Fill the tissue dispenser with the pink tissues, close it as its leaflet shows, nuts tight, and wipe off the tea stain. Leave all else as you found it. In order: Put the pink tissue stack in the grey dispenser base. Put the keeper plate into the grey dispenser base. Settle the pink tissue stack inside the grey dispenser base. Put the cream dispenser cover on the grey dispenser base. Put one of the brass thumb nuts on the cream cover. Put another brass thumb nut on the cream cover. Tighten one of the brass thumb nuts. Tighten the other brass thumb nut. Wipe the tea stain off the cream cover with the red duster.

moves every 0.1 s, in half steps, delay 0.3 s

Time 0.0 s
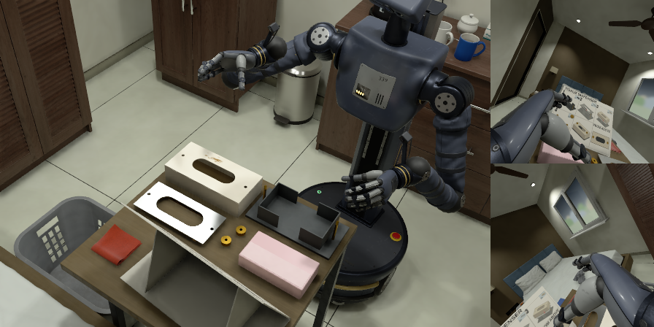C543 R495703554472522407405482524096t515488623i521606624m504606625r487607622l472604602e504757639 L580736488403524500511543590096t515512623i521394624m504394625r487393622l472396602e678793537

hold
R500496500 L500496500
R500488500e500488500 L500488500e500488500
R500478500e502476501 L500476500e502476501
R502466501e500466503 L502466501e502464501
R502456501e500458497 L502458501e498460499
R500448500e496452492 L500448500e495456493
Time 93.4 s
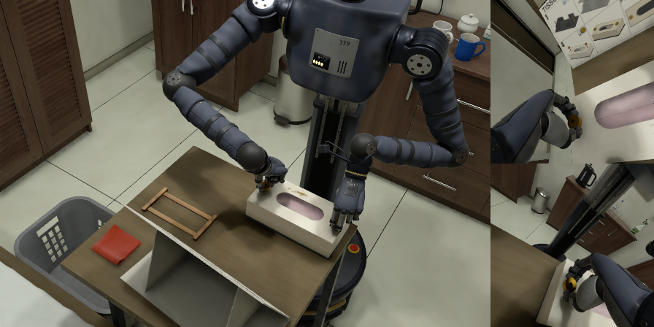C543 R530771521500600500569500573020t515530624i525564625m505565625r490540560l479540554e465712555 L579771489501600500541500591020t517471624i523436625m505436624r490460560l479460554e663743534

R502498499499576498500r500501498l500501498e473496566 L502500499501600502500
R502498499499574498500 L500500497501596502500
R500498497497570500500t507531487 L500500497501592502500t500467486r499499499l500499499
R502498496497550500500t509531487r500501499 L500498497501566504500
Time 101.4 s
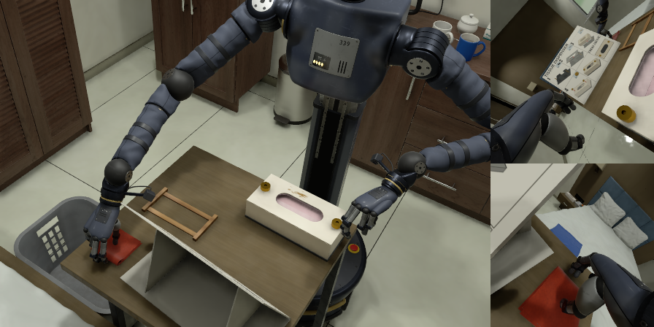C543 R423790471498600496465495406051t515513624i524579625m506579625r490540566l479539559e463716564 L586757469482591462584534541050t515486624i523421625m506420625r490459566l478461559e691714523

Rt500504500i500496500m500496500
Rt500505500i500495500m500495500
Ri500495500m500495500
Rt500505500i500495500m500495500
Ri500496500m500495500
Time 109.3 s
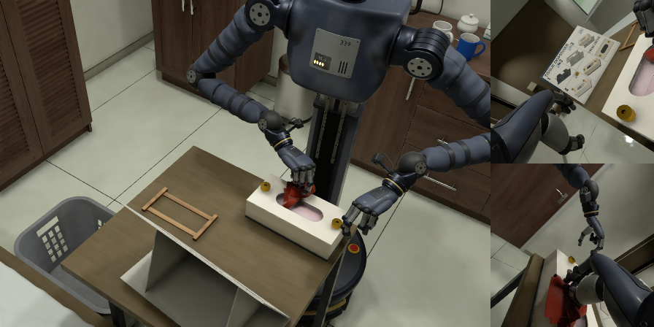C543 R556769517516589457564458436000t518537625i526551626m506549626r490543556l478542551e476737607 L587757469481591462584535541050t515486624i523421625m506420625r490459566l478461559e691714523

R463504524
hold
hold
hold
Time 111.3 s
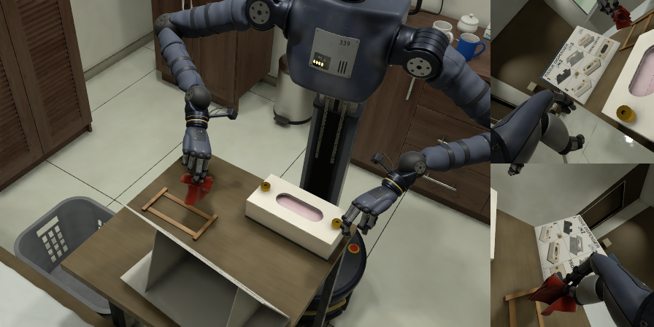C543 R478751504484591462521466408000t518537625i526551626m506548625r490543556l478542551e451703618 L586757469482591462584535541050t515486624i523421625m506420625r490459566l478461559e691714523

R384536471505534484500
R384536471505534484500
R390544466508532484500
R399556457509528485500
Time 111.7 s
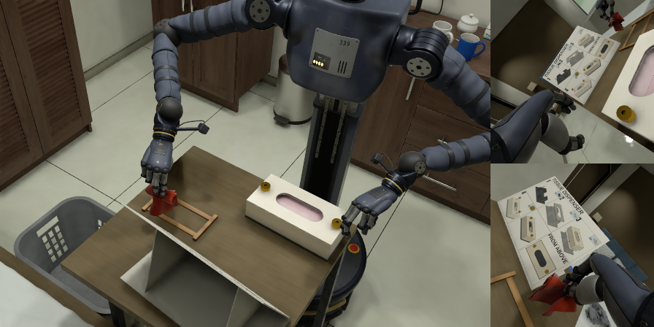C543 R452759497486595471492470405000t518538625i526551626m506548625r490543556l478542551e451705614 L586757469482591462584534541050t515486624i523421625m506420625r490459566l478461559e691714523

R424574445511518489500
R453588435514508492500
R470584435512502496500
R479572443507500500500
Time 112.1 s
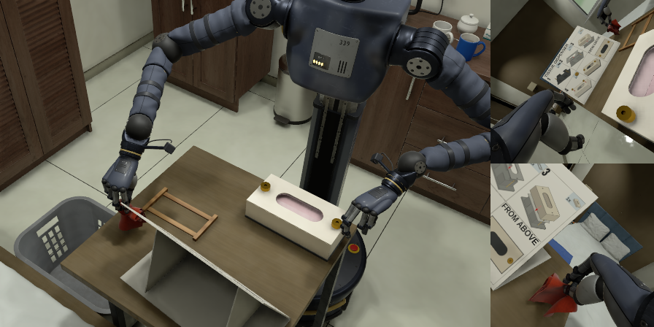C543 R430770489492598479468478408000t518538625i526551626m506548625r490543556l478542551e452710602 L586757469482591462584534541050t515486624i523421625m506420625r490459566l478461559e691714523

R487552457504500502500
R491534472
R495518486
R499508496
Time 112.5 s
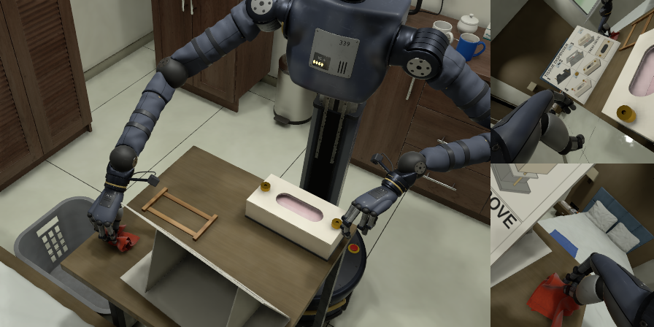C543 R424787477496599487466486407000t518538625i526551626m506548625r490543556l478542551e457716579 L586757469482591462584534541050t515486624i523421625m506420625r490459566l478461559e691714523

hold
hold
R500502497t502536482m498484490
R499502496t500523490i496493497m499495495r500499502l500499501
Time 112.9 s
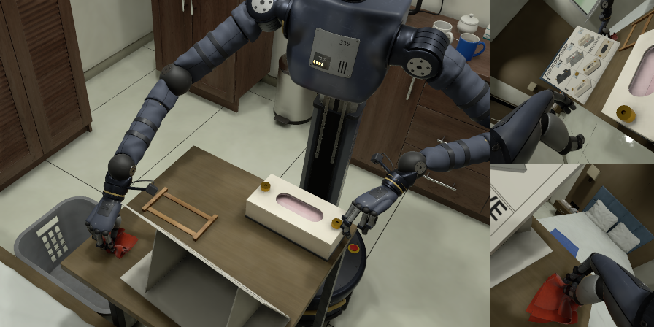C543 R423789474495599487466486407000t518538625i526551626m506548625r490543556l478542551e460717572 L587757469482591462584535541050t515486624i523421625m506420625r490459566l478461559e691714523

R498502494t498495499i498513501m500516501r500499503l501498505
R498500494t497474500i499528500m500529501r500498508l500499506
R498496494t497469500i499526499m500532500r500499505l501498507
R498494494t499471499i499519498m500521499
R498494494t500482498i499508499r500500502
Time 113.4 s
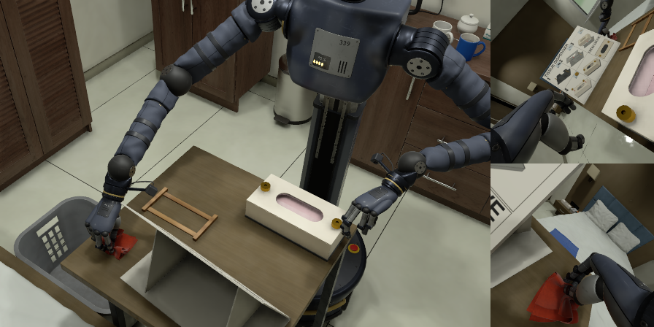C543 R422789473495599487466486407000t517539624i525555627m506551625r490542557l478541552e461717571 L586757469482591462584534541050t515486624i523421625m506420625r490459566l478461559e691714523

R498492494t500496499m500502500
R499478498t500504500r500500502
R501460502t500507501r500500502e480482520
R503438510498498504500e469476542
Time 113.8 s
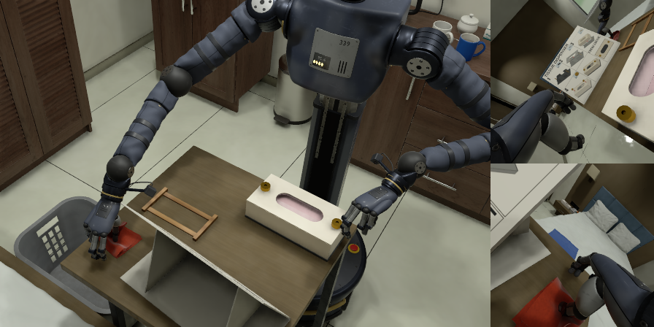C543 R422788472495599487466486407061t515506624i524581625m506582625r490541563l479539559e461717569 L586757469482591462584534541050t515486624i523421625m506420625r490459566l478461559e691714523

R510424525495494509500r500499501e464476565
R522426554490488520500t500501500
R534436580486482528500
R539444593483478533500
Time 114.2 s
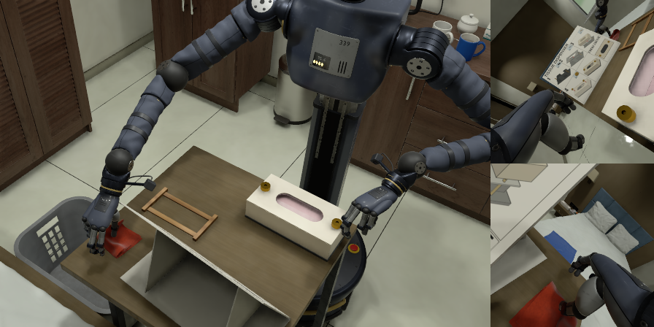C543 R422780472494599487467485407057t515510624i524582625m506583625r490541566l479539559e457714574 L586757469482591462584534541050t515486624i523421625m506420625r490459566l478461559e691714523

R539450593483478533500
R536460579484480528500
R529470561489484521500
R516484533494490512500
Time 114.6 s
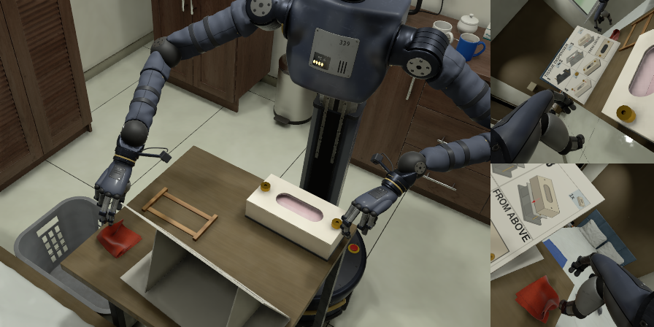C543 R427766487477594475482471406056t515511624i524582625m506583625r490540566l479539559e451709599 L586757469482591462584534541050t515486624i523421625m506420625r490459566l478461559e691714523

hold
hold
hold
hold
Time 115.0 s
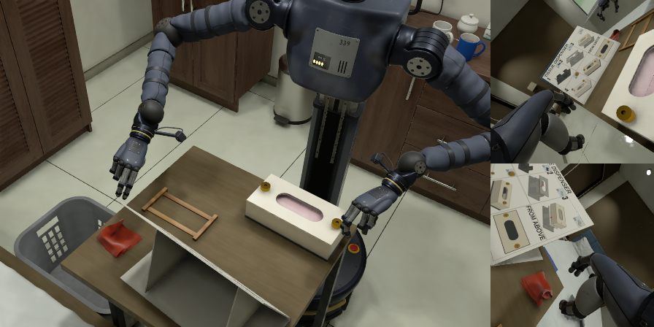C543 R432758500466587464498461408056t515511624i524582625m506583625r490540566l479539559e452705617 L586757469481591462584535541050t515486624i523421625m506420625r490459566l478461559e691714523

hold
R500500503
R498500504
hold
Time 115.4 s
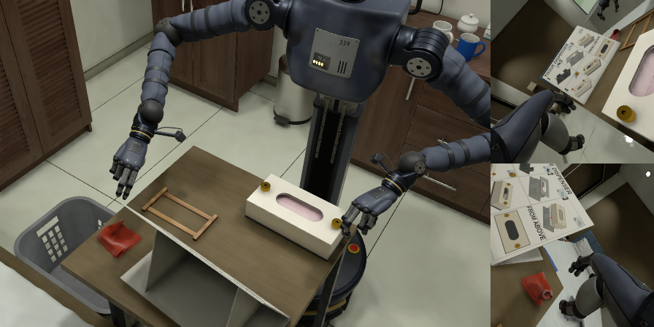C543 R432758500466587464498461408056t515511624i524582625m506583625r490540566l479539559e452705617 L586757469482591462584534541050t515486624i523421625m506420625r490459566l478461559e691714523

hold
hold
hold
hold
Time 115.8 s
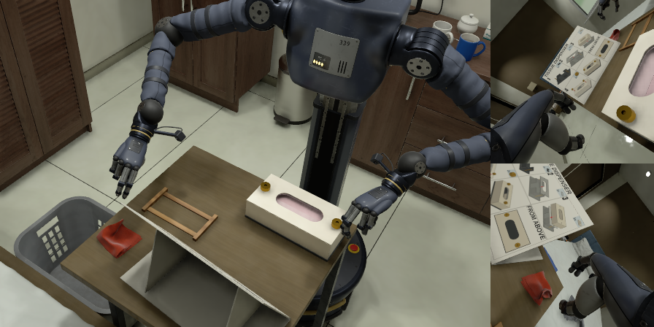C543 R432758500466587464498461408056t515511624i524582625m506583625r490540566l479539559e452705617 L586757469482591462584534541050t515486624i523421625m506420625r490459566l478461559e691714523

hold
hold
hold
hold
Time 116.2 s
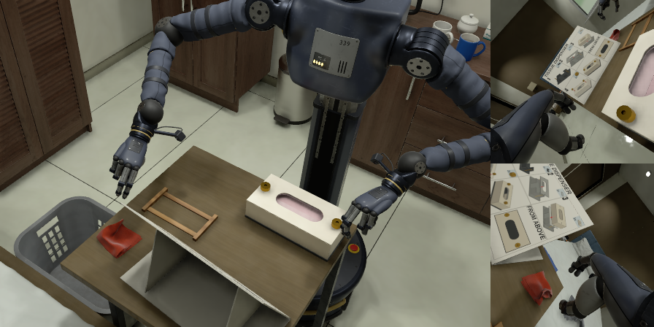C543 R432758500466587464498461408056t515511624i524582625m506583625r490540566l479539559e452705617 L586757469482591462584534541050t515486624i523421625m506420625r490459566l478461559e691714523

hold
hold
hold
hold
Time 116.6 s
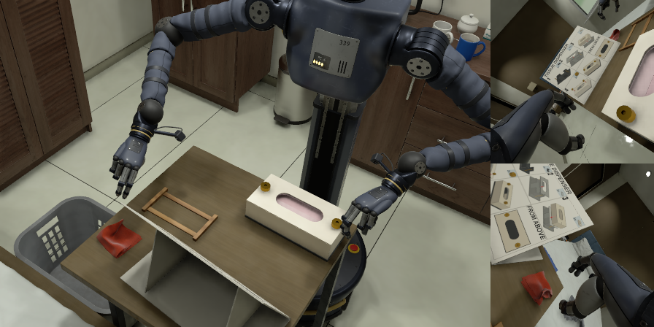C543 R432758500466587464498461408056t515511624i524582625m506583625r490540566l479539559e452705617 L586757469482591462584534541050t515486624i523421625m506420625r490459566l478461559e691714523

done
